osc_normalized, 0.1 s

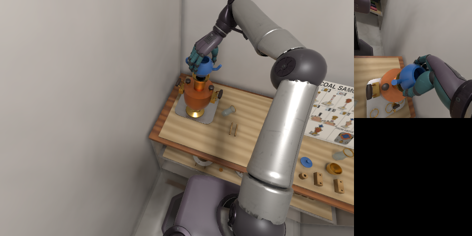R 561 262 369, 1 1 -100, -76 65 0, 81, tips 15 0 125, 21 94 125, 4 97 125, -13 95 121, -27 93 108. Base. Camera 8 179 857, 48 18 -86, 35 -94 0

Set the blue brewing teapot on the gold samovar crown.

[-0.001, -0.002, -0.006, 0.000, 0.000, 0.000, -0.38, 0.000, 0.000, 0.000, 0.000, 0.000, 0.000, 0.000, 0.000, 0.000, 0.000, 0.000, 0.000, 0.000, 0.000, 0.000, 0.000, 0.000, 0.000]
